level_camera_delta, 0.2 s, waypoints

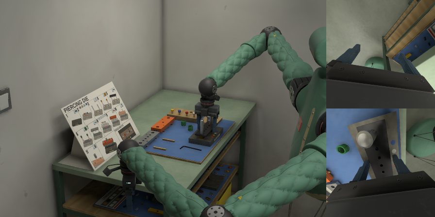R 207 897 2096, 0 100 0, 91 0 -42, 66. L -129 963 1552, 0 100 0, 0 0 100, 110. Base. Camera 960, 0 35 94, 100 0 0

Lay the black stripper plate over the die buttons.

R500500500500500500499 L500500500500500500500 B500500500
